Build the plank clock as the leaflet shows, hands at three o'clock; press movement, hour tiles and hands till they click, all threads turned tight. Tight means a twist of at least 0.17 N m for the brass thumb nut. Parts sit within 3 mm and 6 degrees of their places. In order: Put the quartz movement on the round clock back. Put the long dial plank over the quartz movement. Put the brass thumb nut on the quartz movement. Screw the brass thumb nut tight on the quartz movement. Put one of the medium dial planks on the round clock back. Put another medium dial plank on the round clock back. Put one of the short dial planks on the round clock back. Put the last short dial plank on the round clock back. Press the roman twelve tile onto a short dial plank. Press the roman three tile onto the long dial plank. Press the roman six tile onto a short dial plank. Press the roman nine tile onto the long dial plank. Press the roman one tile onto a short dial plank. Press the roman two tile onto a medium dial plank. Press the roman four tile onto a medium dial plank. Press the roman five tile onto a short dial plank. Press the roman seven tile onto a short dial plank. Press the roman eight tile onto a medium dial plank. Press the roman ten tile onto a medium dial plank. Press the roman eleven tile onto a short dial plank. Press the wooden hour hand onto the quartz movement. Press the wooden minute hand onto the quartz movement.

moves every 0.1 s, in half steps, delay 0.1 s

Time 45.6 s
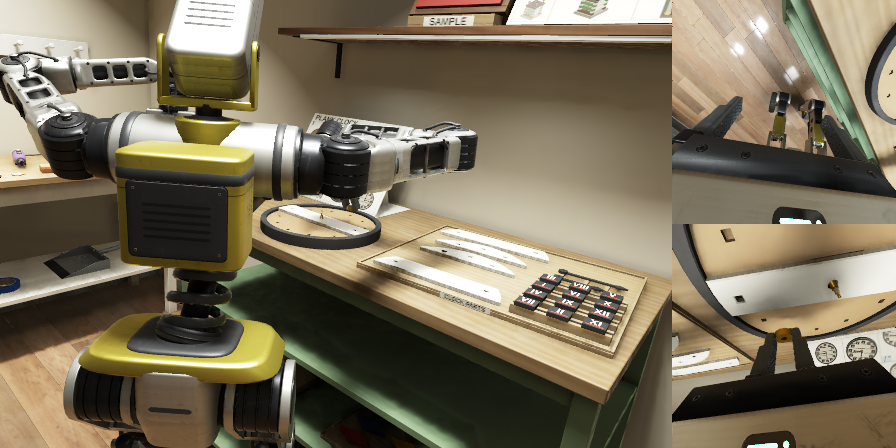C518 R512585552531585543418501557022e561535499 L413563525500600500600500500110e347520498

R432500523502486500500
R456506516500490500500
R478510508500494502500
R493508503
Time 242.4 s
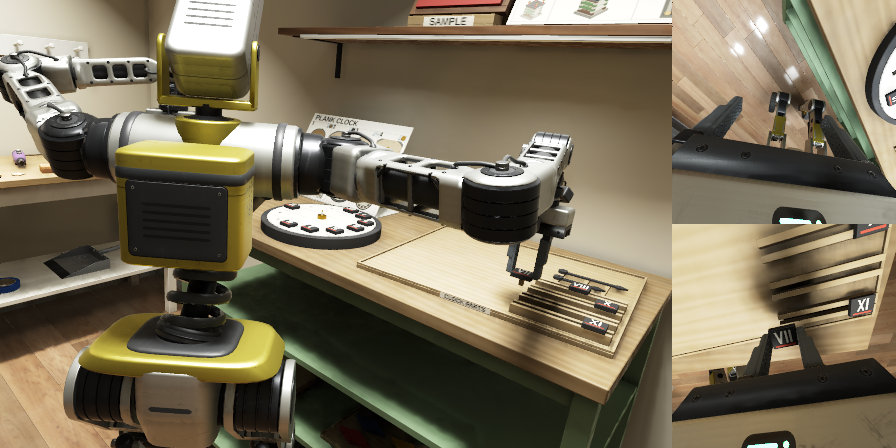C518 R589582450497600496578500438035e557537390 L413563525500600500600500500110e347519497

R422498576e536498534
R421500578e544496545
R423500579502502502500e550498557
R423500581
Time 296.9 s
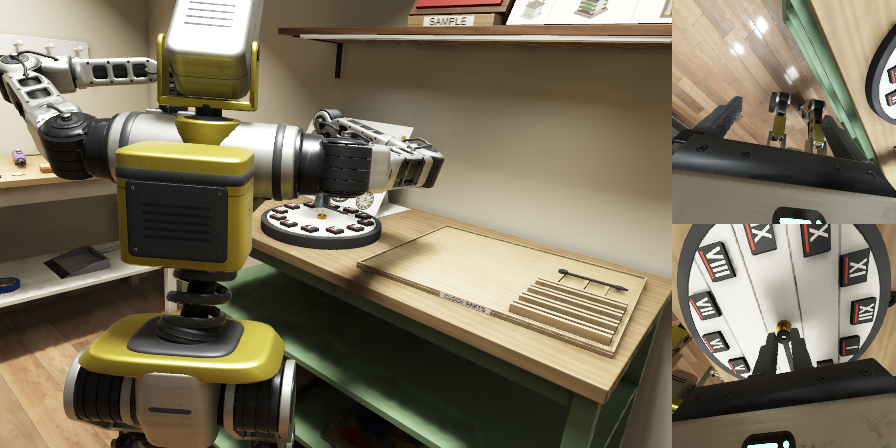C518 R500587555500600500568500573019e552548507 L413563525500600500600500500110e347519497

R502520498
R500522500
R500520500
R500514500
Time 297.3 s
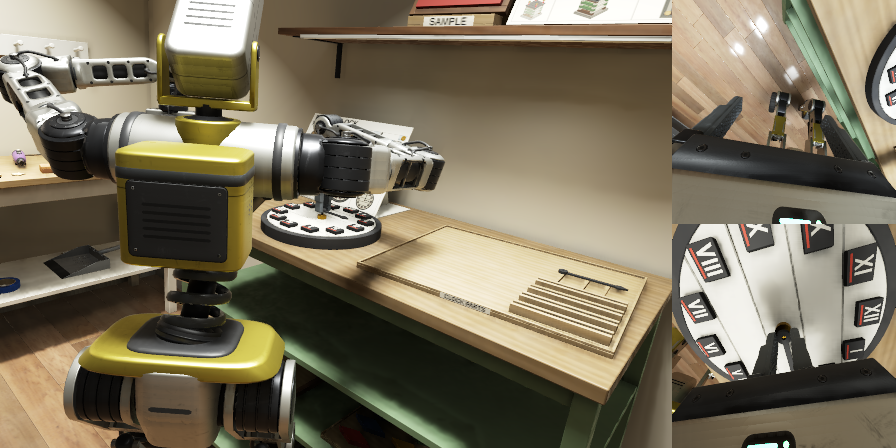C518 R501592554500600500569500573019e553550506 L413563525500600500600500500110e347519497

hold
R500502500
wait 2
R500510500
R500518500
R500526500
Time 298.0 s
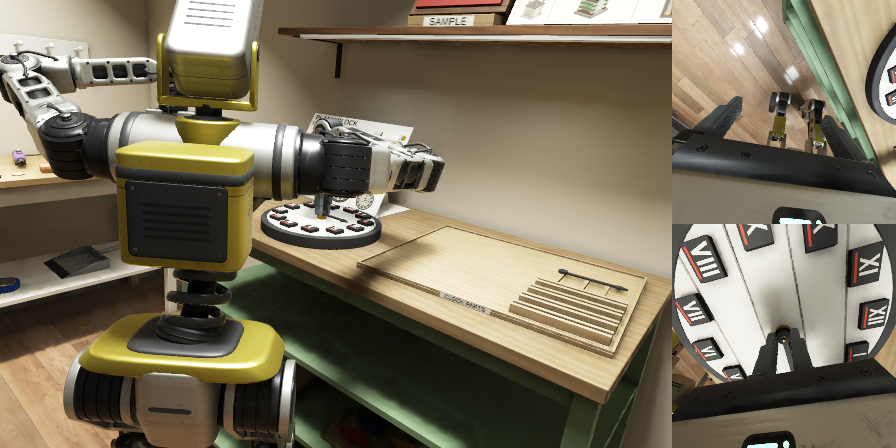C518 R501593554500600501569500573019e553550506 L413563525500600500600500500110e347519497

R500530500
R500530500
R500526500
R500520500
R500512500
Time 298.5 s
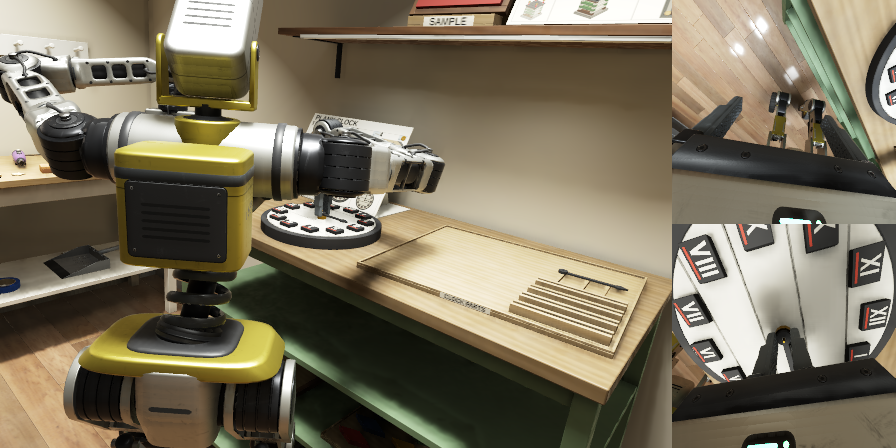C518 R501593554500600501569499573019e553551506 L413563524500600500600500500110e347519497

R500506500
R500500500
hold
hold
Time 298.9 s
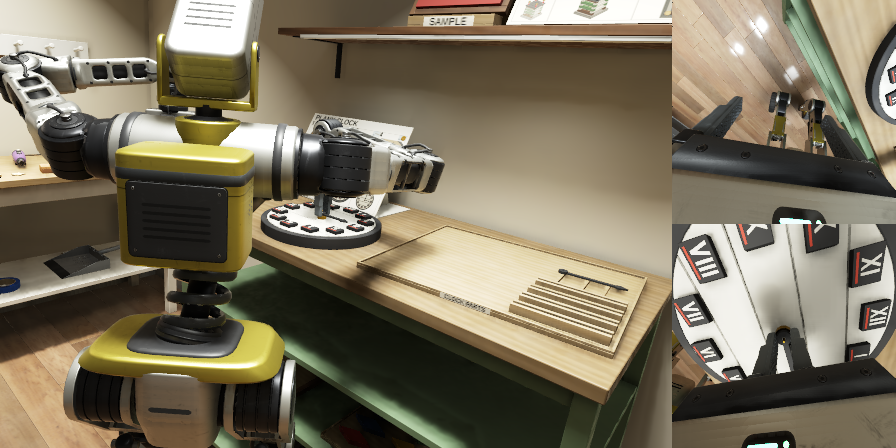C518 R501593554500600500569500573019e553551506 L413563525500600500600500500110e347519497

R500498500
hold
hold
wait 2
R500498500498500500517
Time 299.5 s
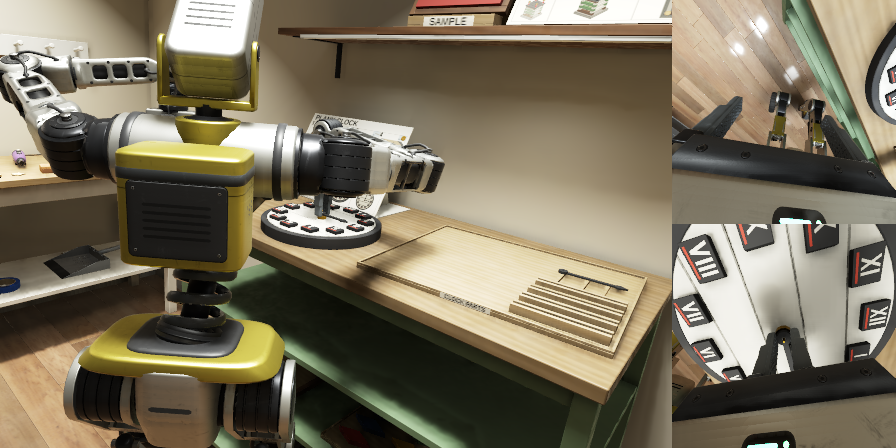C518 R501593554500600501569499573019e553551506 L413563525500600500600500500110e347519497

hold
R500498500
hold
R500492500
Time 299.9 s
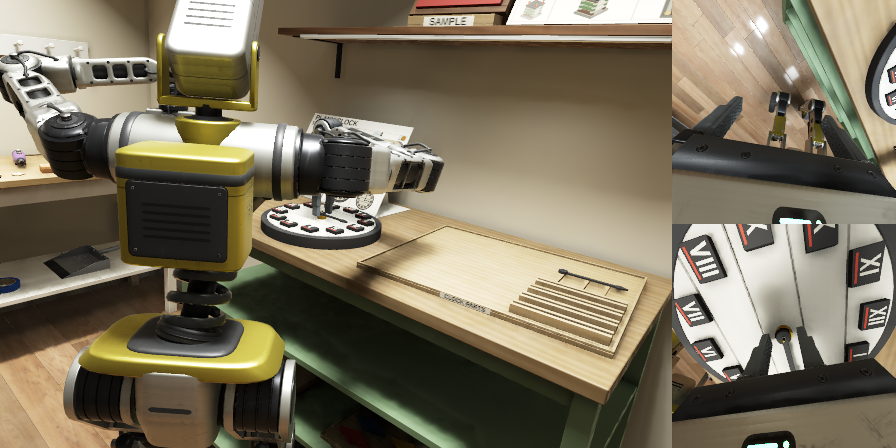C518 R501593554500600500569500573036e552550506 L413563525500600500600500500110e347519497

R500480500
R518470493
R547468479
R576476466500498500500
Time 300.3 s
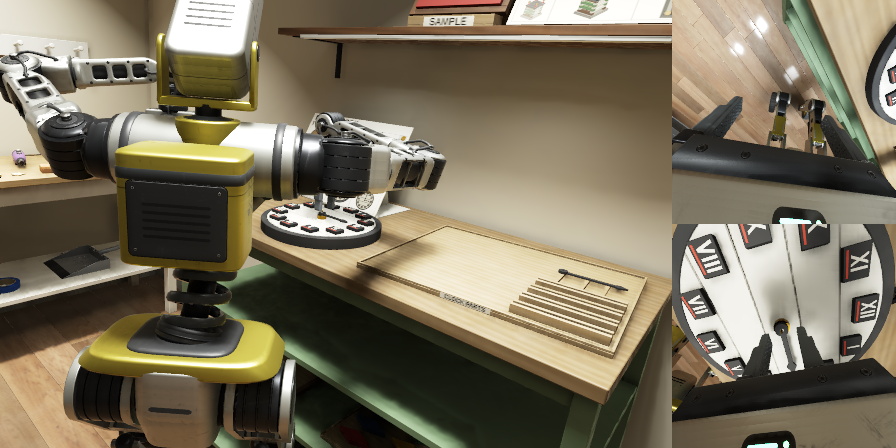C518 R505587553501600500569500573036e556548504 L413563525500600500600500500110e347519497

R594488459
R600498457500498500500
R603500453
R603500453500498500500
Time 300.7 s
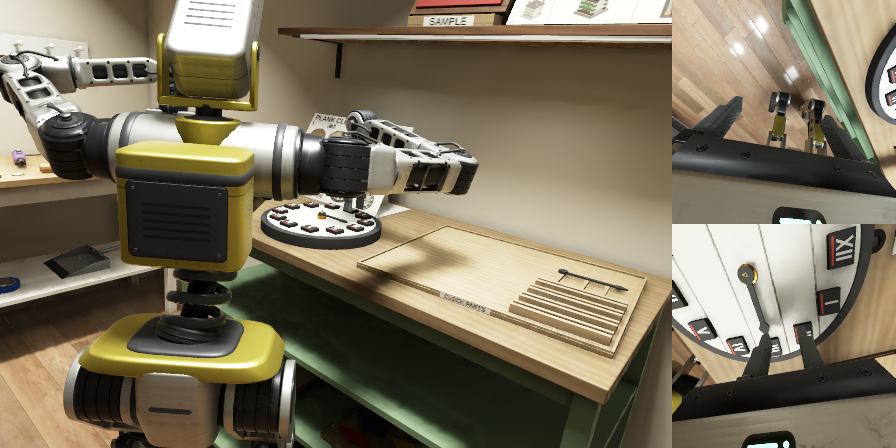C518 R529586542500600501567500574036e570547488 L413563525500600500600500500110e347519497

R603500455
R603502455498498500500
R605500453
R605500453500498500500
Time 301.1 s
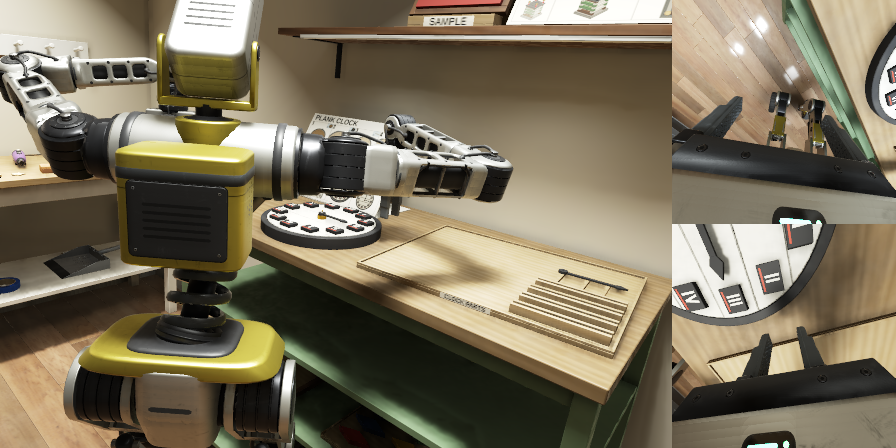C518 R548586534500600500567500575036e579545470 L413563525500600500600500500110e347519497

R603500455500498500500
R603500455
R603500455
R605500453500498500500
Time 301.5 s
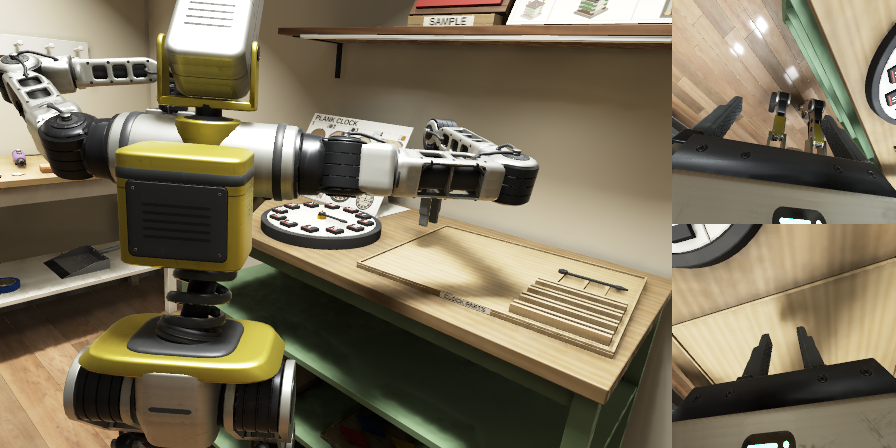C518 R571586524500600500566500575036e583541453 L413563525500600500600500500110e347519497

R603500453
R603500455500498498500
R603500455498498498500
R605500455e501498474
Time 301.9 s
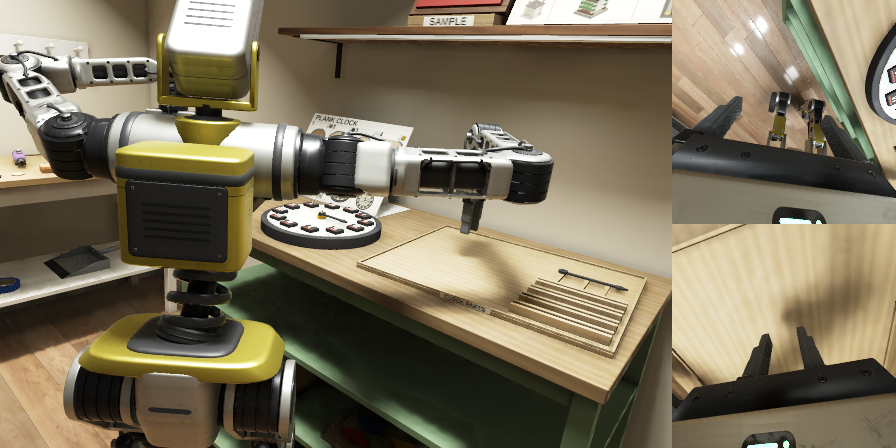C518 R596586513500600500565500576036e583538443 L413563525500600500600500500110e347519497

R605500455500498500500e498502479
R603500455
R603500453
R601500455500498498500
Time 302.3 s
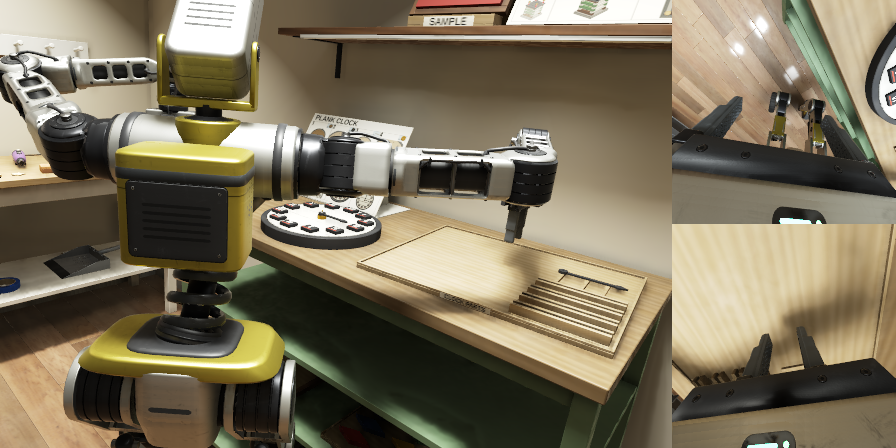C518 R618586503499600500564500577036e583538440 L413563525500600500600500500110e347519497

R600500457
R589506463498498498500
R567518470
R542524482
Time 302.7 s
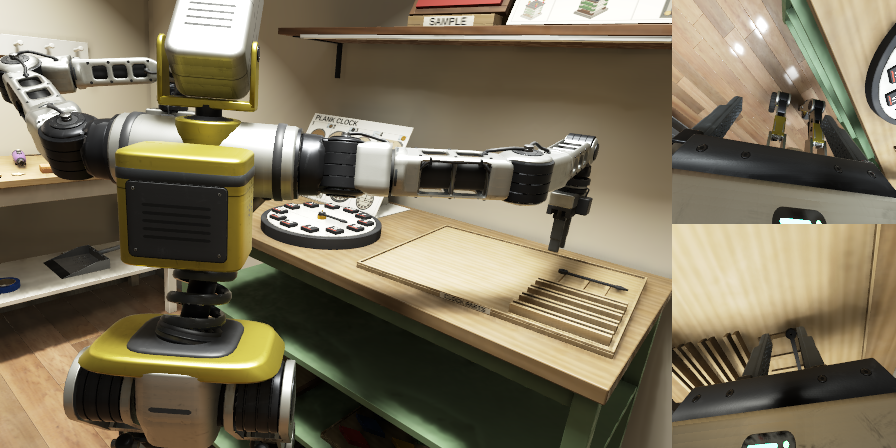C518 R634588496499600500563501578036e583539446 L413563525500600500600500500110e347519497

R522524492
R506518499
hold
hold
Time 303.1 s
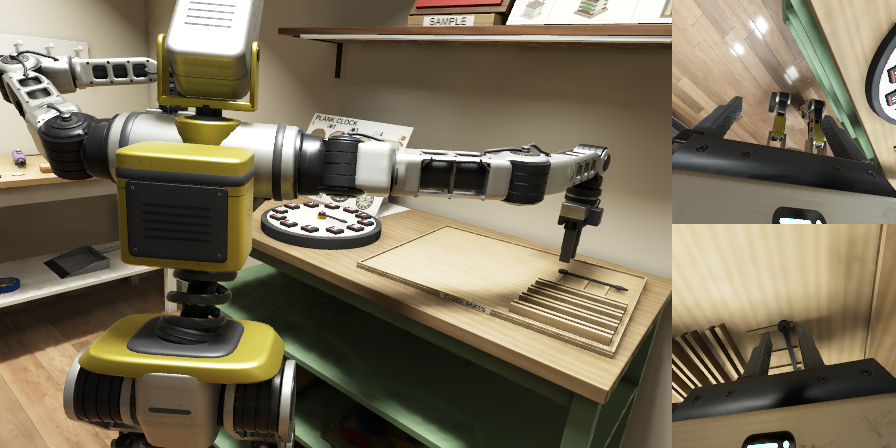C518 R637591495500600500563500578036e583540447 L413563525500600500600500500110e347519497

hold
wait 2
R500508500
R500518500500498500500
R500528500
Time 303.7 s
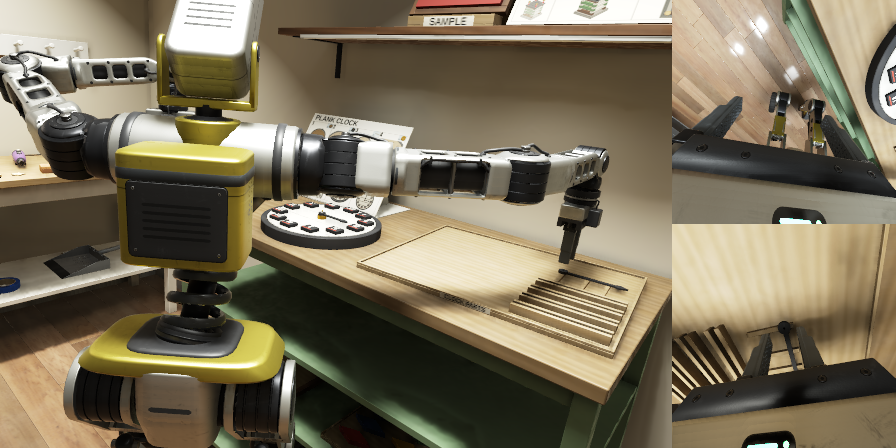C518 R637593495500600500563500578036e583540447 L413563525500600500600500500110e347519497

R500532502
R500528502
R500518502
R500508500
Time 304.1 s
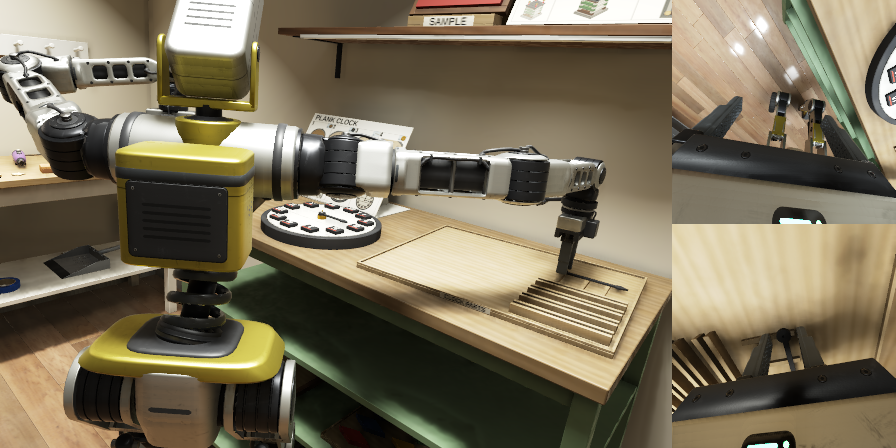C518 R637599495500600499562500578036e583540447 L413563525500600500600500500110e347519497

hold
hold
R500500500502500500464
hold
hold
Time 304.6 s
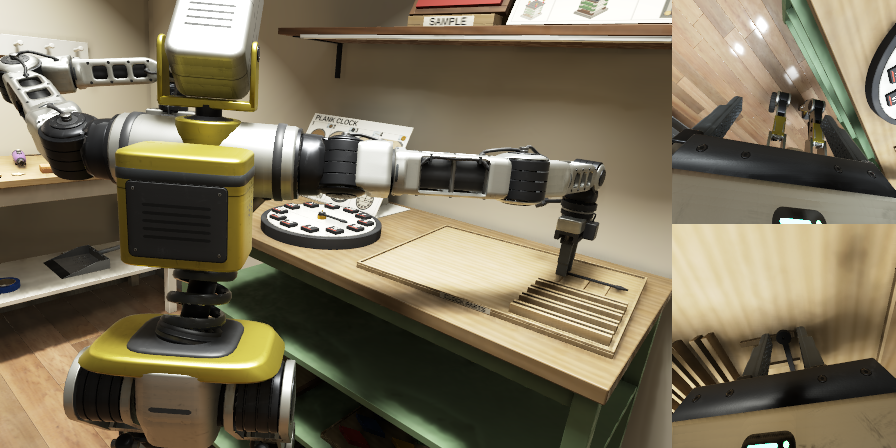C518 R637599495500600500562500578019e583540447 L413563525500600500600500500110e347519497

hold
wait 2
R500486500
R498470500500498500500
R491446504500496500500
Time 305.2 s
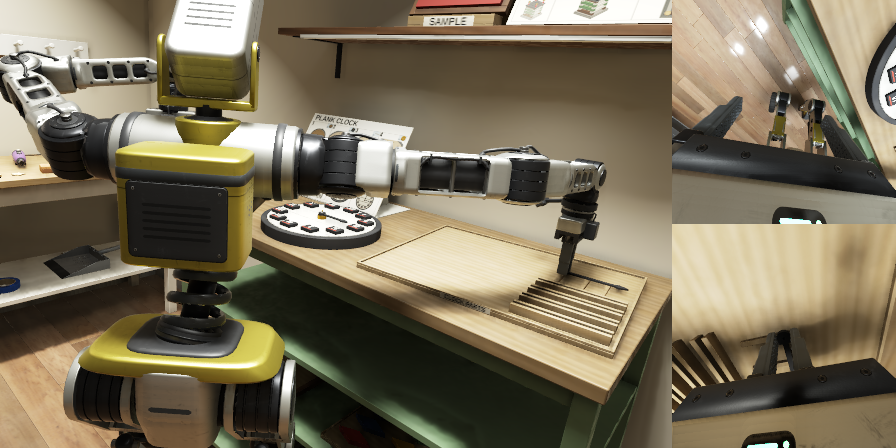C518 R637596495500600501562500579019e583540446 L413563525500600500600500500110e347519497

R478430510498492500500
R451434523498484500500
R424454532500478500500
R409476539500472502500
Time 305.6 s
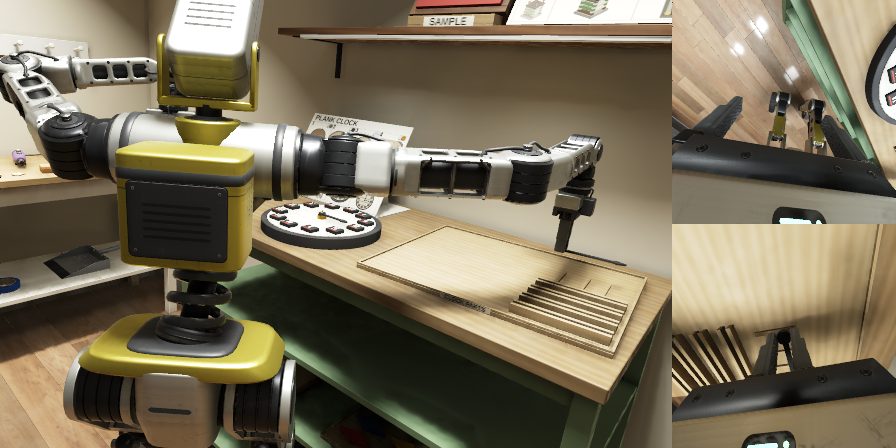C518 R629584498501600500555500584019e583538443 L413563525500600500600500500110e347519497

R402492542500470502500e501502484
R399502545500468502500
R399502545500468502500
R400502543500470502500
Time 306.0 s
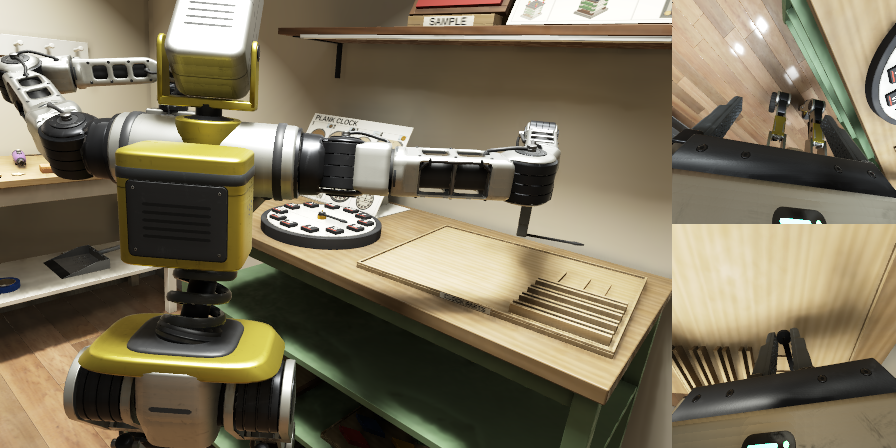C518 R609582507501600500535500594019e583538441 L413563525500600500600500500110e347519497

R400502543500470502500
R401502546500468502500
R401500546500468502500
R402500544502470500500
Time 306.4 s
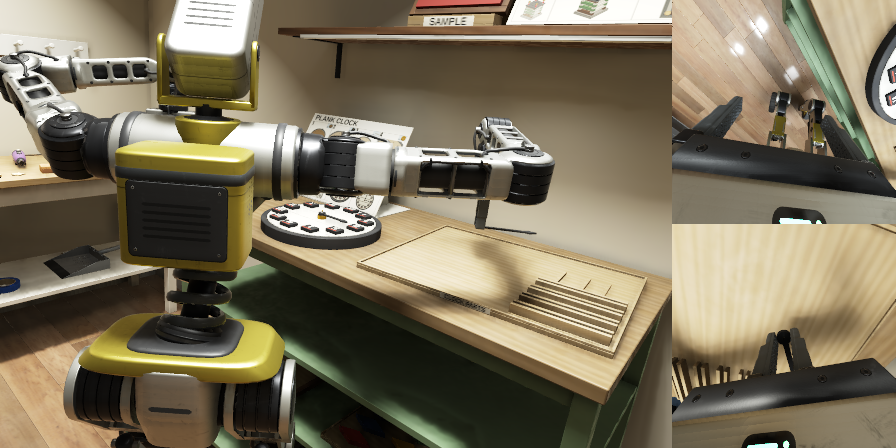C518 R587582517500600499512500599019e583539447 L413563525500600500600500500110e347519497

R400500543502470500500
R402502544500468502500
R402502544500468502500
R402500544500470500500
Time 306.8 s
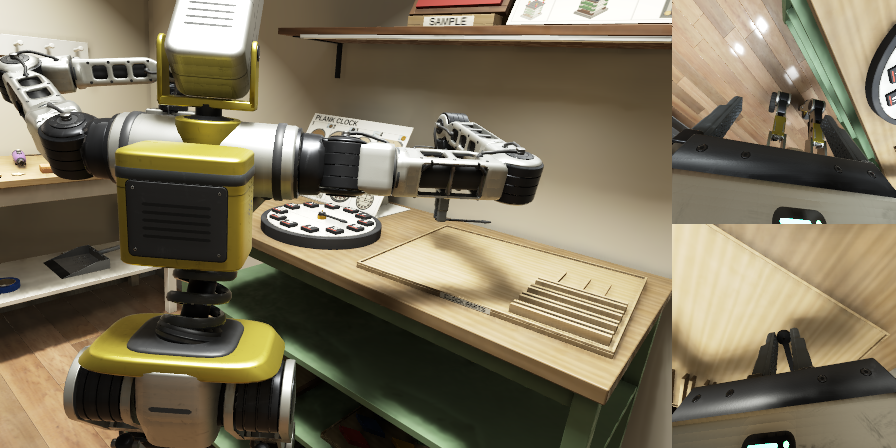C518 R566582526500600500489500599019e582542459 L413563525500600500600500500110e347519497

R402498544500470500500e483510576
R402500544500470500500e476506579
R402500544500468500500
R402500542500468502500
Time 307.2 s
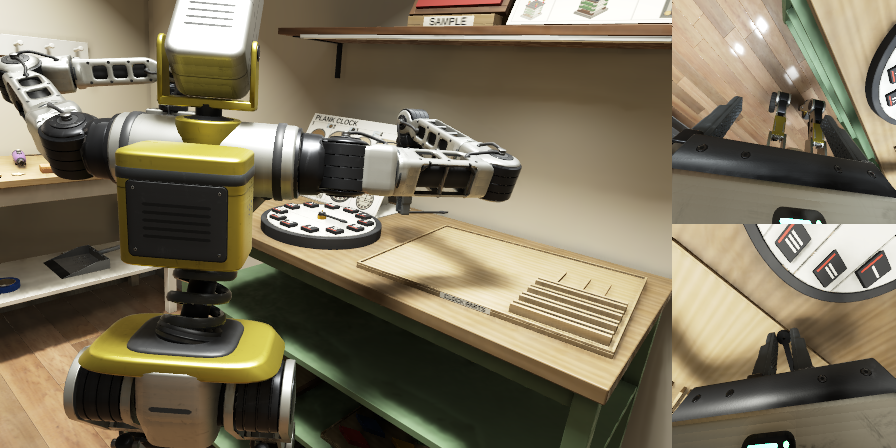C518 R544582535501600500467500594019e577544476 L413563525500600500600500500110e347519497

R402500544500470502500
R402500544502470500500
R402500544502470500500
R404500542500470500500e443490570
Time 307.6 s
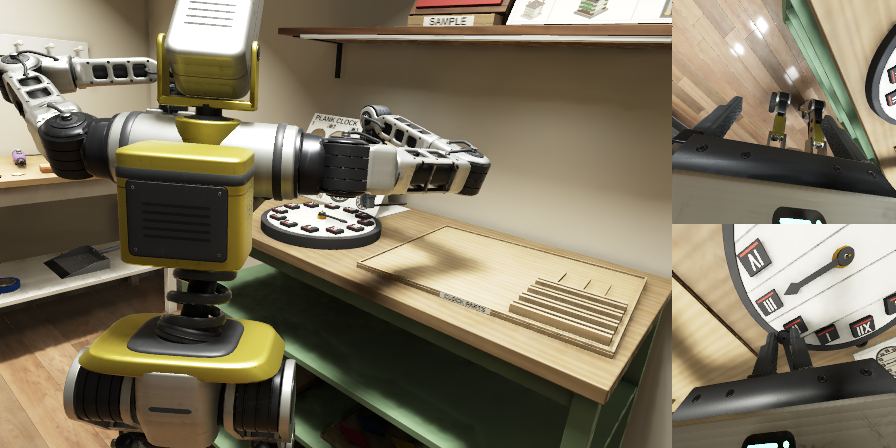C518 R523582545500600500446500584019e566546494 L413563525500600500600500500110e347519497

R411500539500472500500e445480561
R424500534502476500500e450486549
R440500527502480502500e458496537
R460500519500486502500e468498526
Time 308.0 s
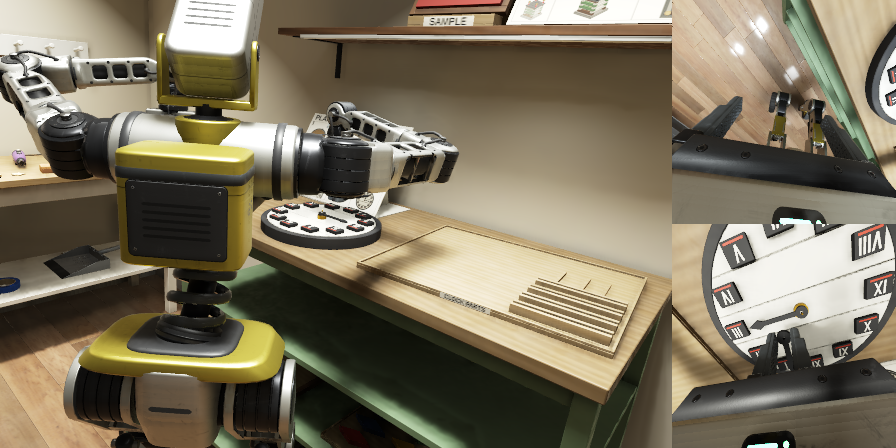C518 R505582552501600500430500572019e555543505 L413563525500600500600500500110e347519497

R476500509500492500500
R489500504
hold
hold
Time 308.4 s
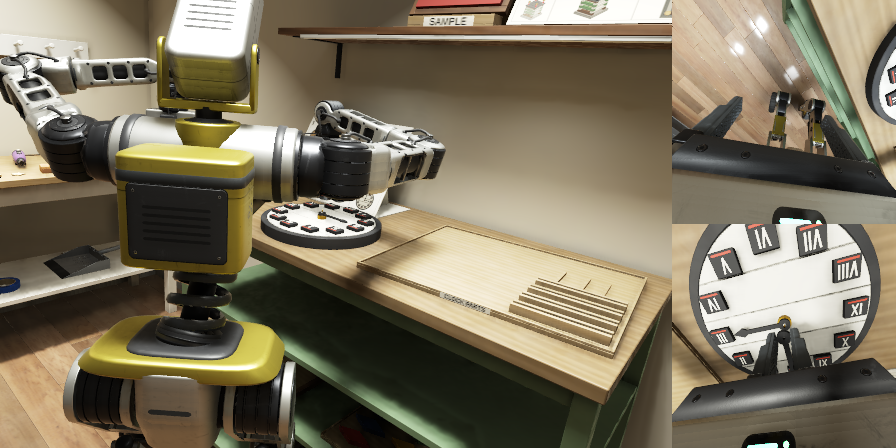C518 R501582554500600500427500568019e552543507 L413563525500600500600500500110e347520497

hold
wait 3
R500512500
R500526500
R500534500
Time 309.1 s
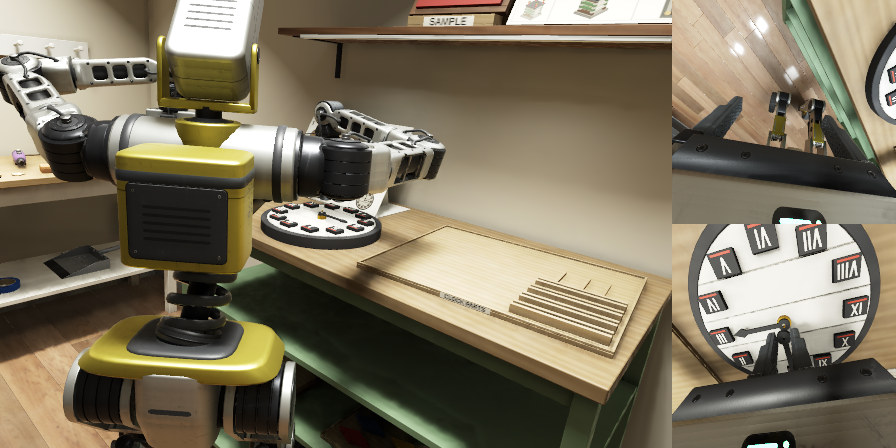C518 R501584554500600500427500568019e553544507 L413563525500600500600500500110e347520497

R500536500
R498530500
R500520500
R500510500
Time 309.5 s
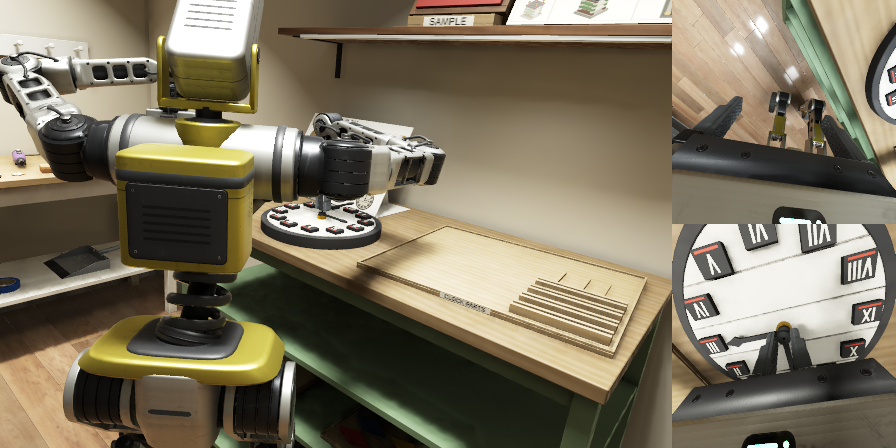C518 R500591554500600500427500568019e553547506 L413563525500600500600500500110e347520497

R500504500
R500502500500498500500
hold
hold
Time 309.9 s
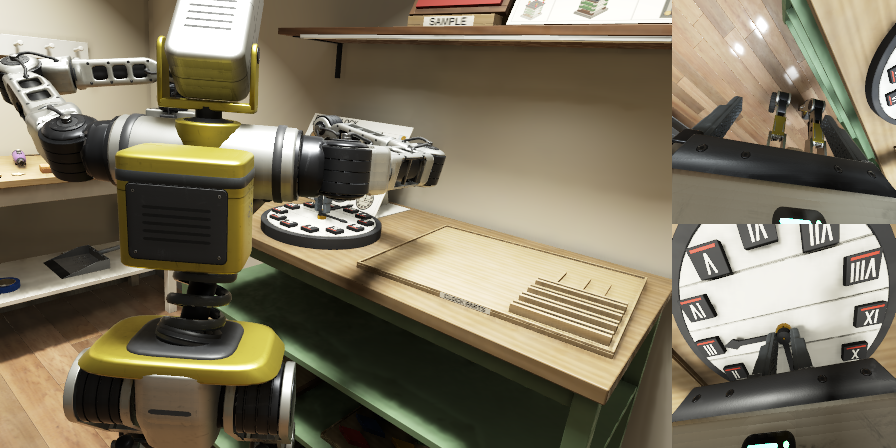C518 R500591554500600500426500568019e553547506 L413563525500600500600500500110e347520497

R500510500
R500518500
R500526500
R500530500
R500530500
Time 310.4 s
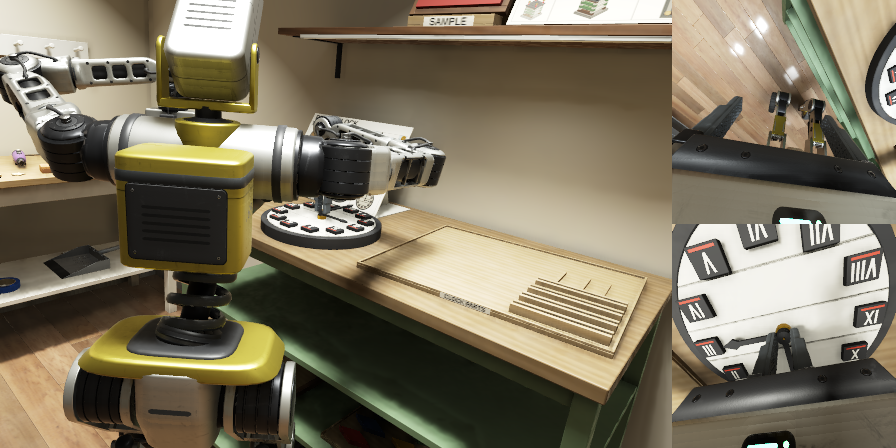C518 R500592555500600501426499568019e553548506 L413563524500600500600500500110e347519497

hold
R500520500
R500514500
R500508500
R500502500
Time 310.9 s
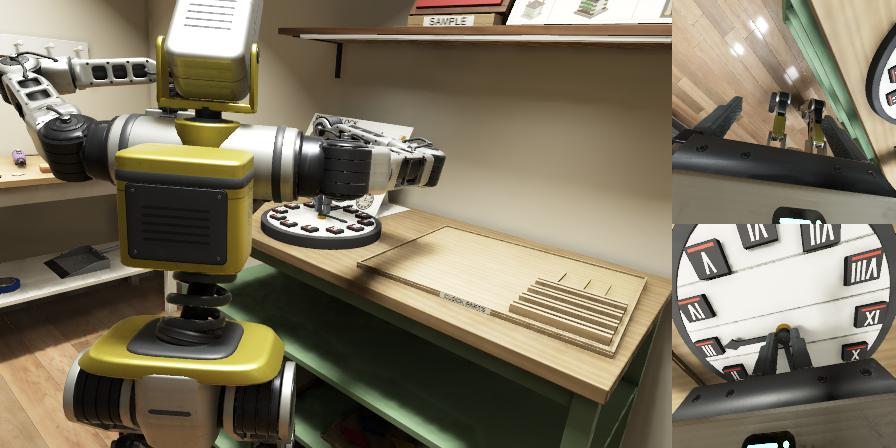C518 R500592555500600501426500568019e553548506 L413564525500600500600500500110e347520497

hold
hold
R500498500
hold
hold
R500496500
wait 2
R500496500500500500517
hold
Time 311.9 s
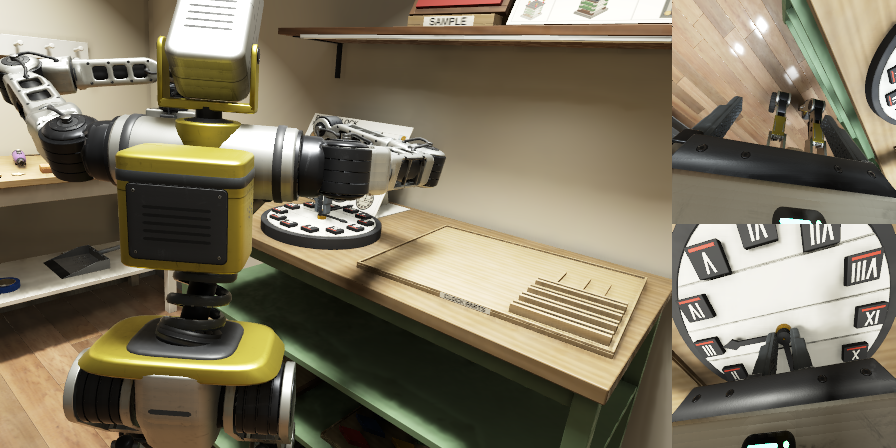C518 R500592555500600500426500568021e553547506 L413563525500600500600500500110e347520497

hold
hold
R500494500
R500482500
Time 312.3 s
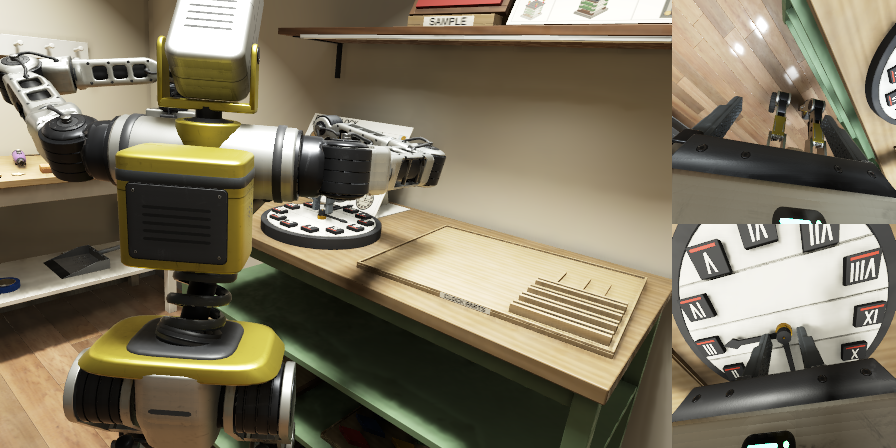C518 R501590555500600500426500568036e553547506 L413563525500600500600500500110e347520497

R496458497
R493432493
R485416485e493442505
R473412472e491418502
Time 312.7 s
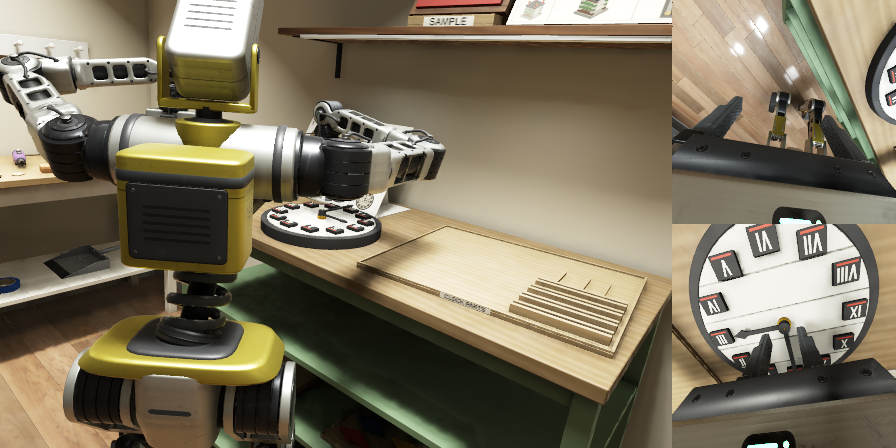C518 R499577553500600500426500568036e552540507 L413563525500600500600500500110e347519497

R470420466e493416496
R472436468e491440496
R478454477e491454496
R485472485e493466496
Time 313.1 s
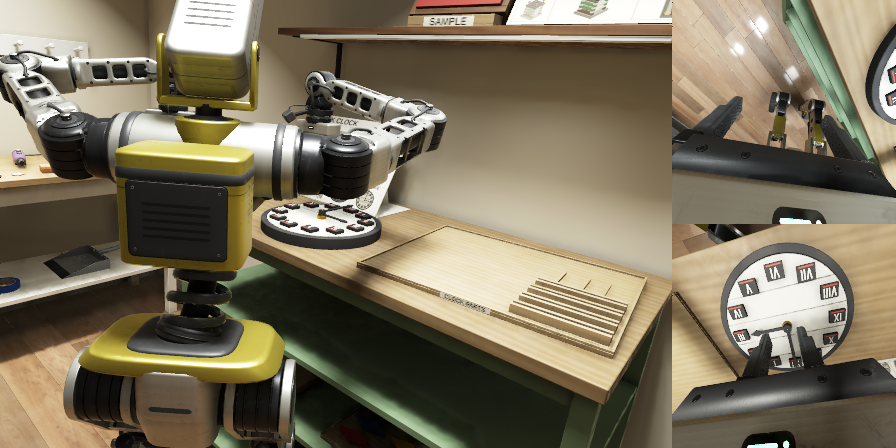C518 R493563546500600500426500568036e550526506 L413564525500600500600500500110e347519497

R491484492e496480497
hold
hold
hold
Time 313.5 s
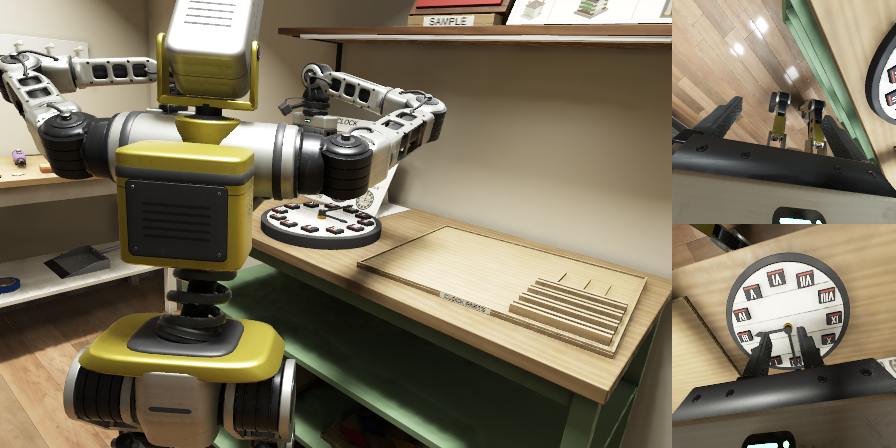C518 R492561545500600500426500568036e550523506 L413563525500600500600500500110e347519497

hold
hold
hold
hold
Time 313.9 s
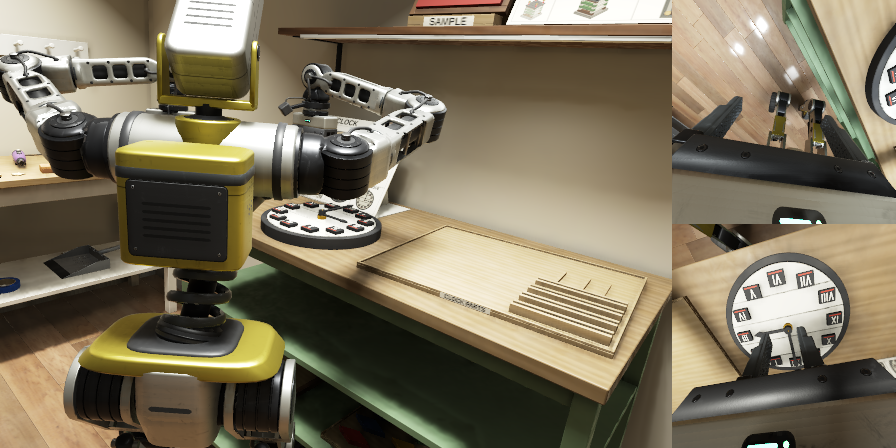C518 R492561546500600500426500568036e550523506 L413563525500600500600500500110e347519497

hold
hold
hold
hold
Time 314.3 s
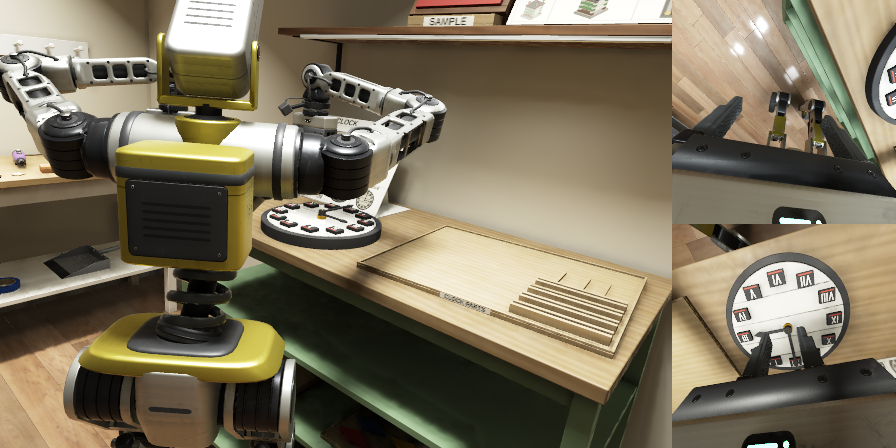C518 R492561546500600500426500568036e550523506 L413563525500600500600500500110e347519497

done
